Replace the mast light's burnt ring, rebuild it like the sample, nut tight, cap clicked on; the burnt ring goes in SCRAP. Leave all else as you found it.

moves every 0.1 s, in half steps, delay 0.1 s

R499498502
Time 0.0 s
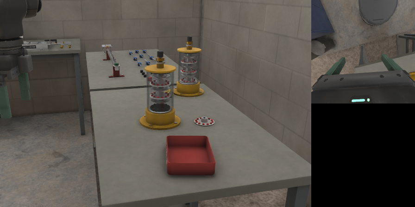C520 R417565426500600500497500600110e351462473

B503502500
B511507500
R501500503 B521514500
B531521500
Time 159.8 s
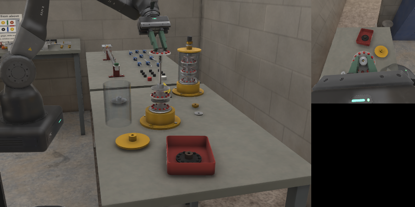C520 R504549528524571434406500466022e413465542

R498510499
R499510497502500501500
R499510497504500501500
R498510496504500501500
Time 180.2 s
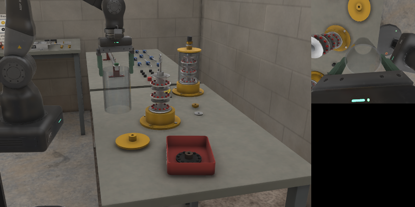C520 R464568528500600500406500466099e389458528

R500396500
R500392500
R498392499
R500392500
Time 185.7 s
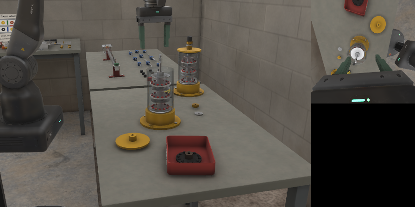C520 R497546517500600501406500466063e409462528

R455534416
R460556426
R467572438
R473584449
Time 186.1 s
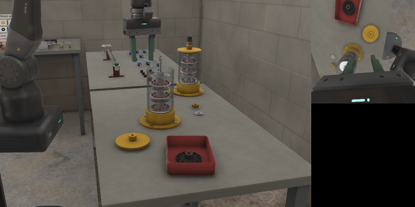C520 R488555500500600501406501466046e405461523

R477590459
R481594466
R484596470
R486598474
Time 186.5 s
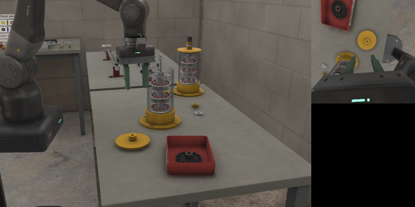C520 R484573492500600501406500466046e412463519

R486598477
R487596480
R489584483
R493564488498500499500
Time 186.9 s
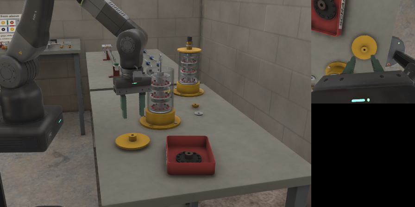C520 R481598486500600501406500466046e424469514

R494538494
R496514499
hold
hold
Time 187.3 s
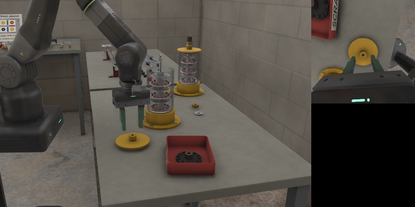C520 R480605484500600500406500466046e431473512

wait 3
R499498502
hold
hold
R500514500
R498530499
R497532501
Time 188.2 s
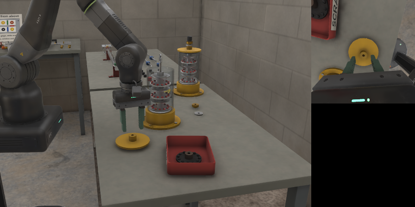C520 R480606485500600500406500466046e432473512

R497526501
R497522501
R497520501
R499510502
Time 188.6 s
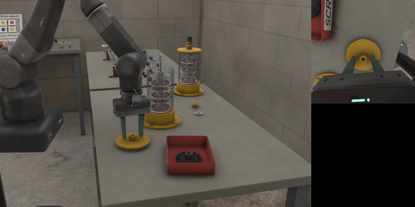C520 R480613484500600500406500466046e437476511

R499502502
hold
R497500501500500500468
hold
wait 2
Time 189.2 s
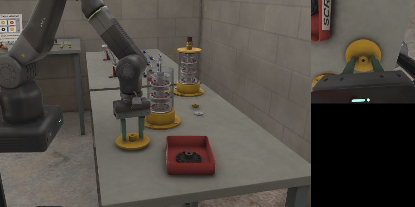C520 R480614485500600500406500466046e438477511

hold
hold
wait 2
R499474502
R499448502
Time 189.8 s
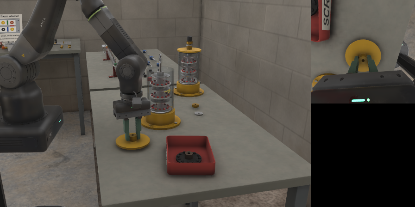C520 R480614485500600500406500466025e438477511

R497428501
R498418499
R500408500
R499400502
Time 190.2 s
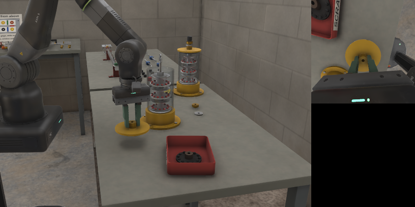C520 R480600484500600500406500466025e427471513

R499394502
R499392502
R500392507
R505392515
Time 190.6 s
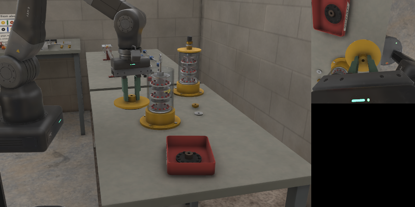C520 R480577485500600500406500466025e413464516

R514396530
R521404545
R530418560
R536434573
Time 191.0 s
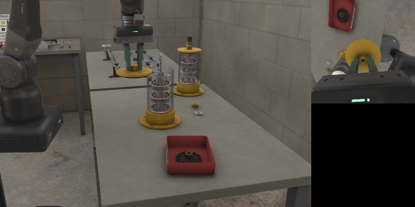C520 R483555491500600500406500466025e403460520

R543452585
R545466592
R548480595
R546492594
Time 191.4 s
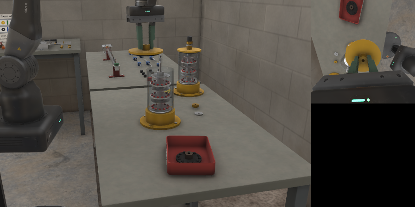C520 R492544509500600500406500466025e404461525

R539504583
R531512566
R519522541
R509526520
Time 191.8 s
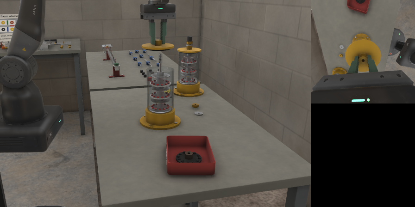C520 R501544526500600500406500466025e412463530

R502516508
hold
hold
hold
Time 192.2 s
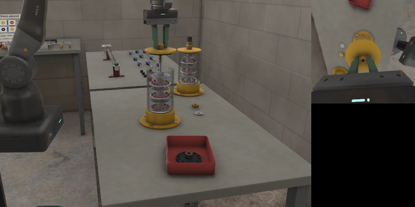C520 R503548530500600500406500466025e414464531

hold
hold
R497498498
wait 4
R498498499
R498502499
R498506499
R496508499
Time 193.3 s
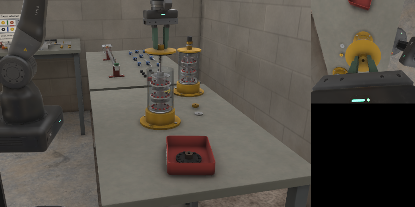C520 R503549530500600500406500466025e414464531

R496508499
R498508499
R499508497502500501500
R498508496
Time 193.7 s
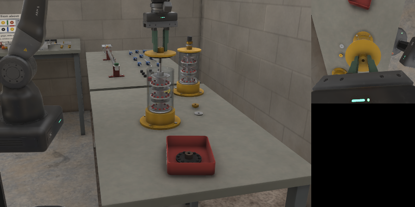C520 R503551530500600500406500466025e415464531

R498508496503500499500
R498508496
R499508497
R499510497
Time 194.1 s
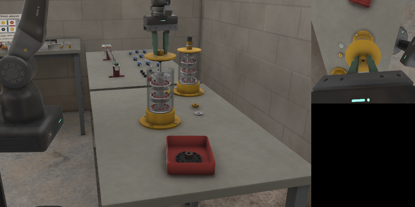C520 R503553530500600503406500466025e416464531

R498510496
R498508496
R499508497
R499508497
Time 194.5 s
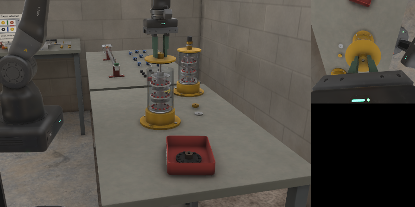C520 R503556530500600502406500466025e416465531

R499508494
R499510494
R498510496
R499510497497500501500
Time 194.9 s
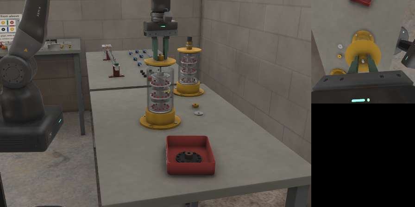C520 R503558530500600502406500466025e417465531

R498508499496500499500
R497508501
R497508501
R498510499
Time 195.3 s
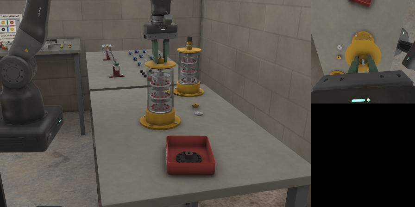C520 R503560530500600500406500466025e418465532

R498508499
R497508498
R497508498
R497506501
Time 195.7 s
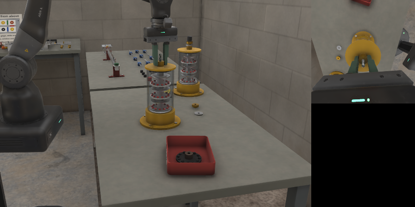C520 R503563530500600500406500466025e419466532

hold
hold
hold
R498498499
R498498499498500499521
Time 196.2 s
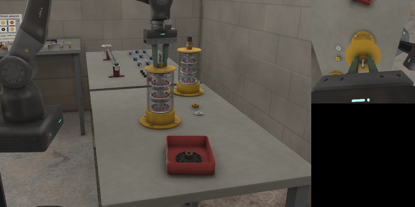C520 R503564530500600500406500466025e419466532

hold
hold
hold
hold
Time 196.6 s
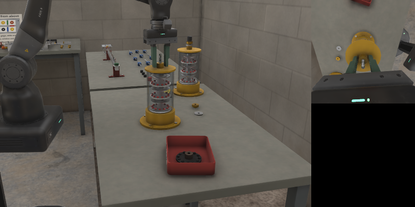C520 R503564530500600500406500466044e419466532

hold
R497490501
R497468501
R498446499
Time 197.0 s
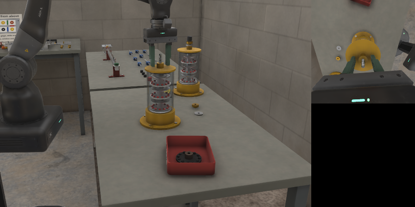C520 R503563530500600500406500466046e419466532

R498432499
R503436502500500500506
R518448509
R539464521
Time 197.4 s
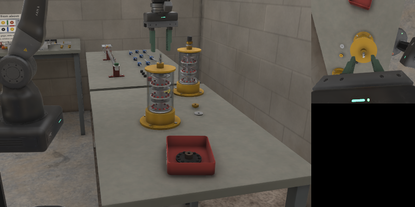C520 R504549530500600500406500466046e415464531

R565478533
R579496540
R579518540
R571540534
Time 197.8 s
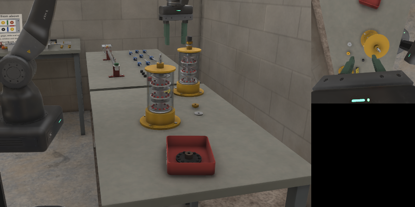C520 R519546537500600499406500466052e426469535

R560564529
R549582524
R540590519
R531596515
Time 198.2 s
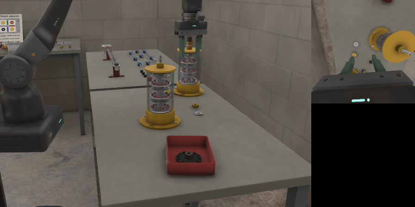C520 R532562544500600499406500466052e440479539

R526598512
R521600511
R520600510
R518600509
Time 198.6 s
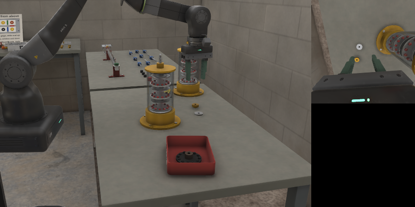C520 R537581546500600500406500466052e451489543

R516598508
R513586506
R509566504
R503542502
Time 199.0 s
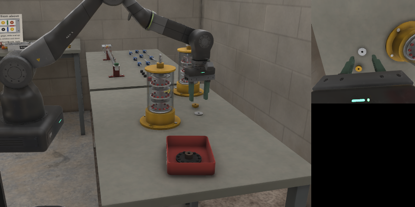C520 R542605548500600500406500466052e460500545

hold
R498500499
hold
hold
